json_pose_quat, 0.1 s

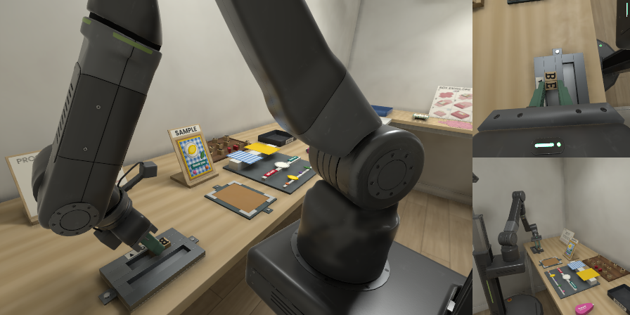R 316 243 34, 9 -49 -87, -98 -18 0, 24. Base. Camera -79 370 380, 71 -60 -37, -64 -77 4
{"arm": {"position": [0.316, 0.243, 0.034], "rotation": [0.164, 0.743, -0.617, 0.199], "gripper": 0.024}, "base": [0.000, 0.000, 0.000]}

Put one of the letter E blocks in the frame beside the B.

{"arm": {"position": [0.316, 0.242, 0.033], "gripper": 0.034}}
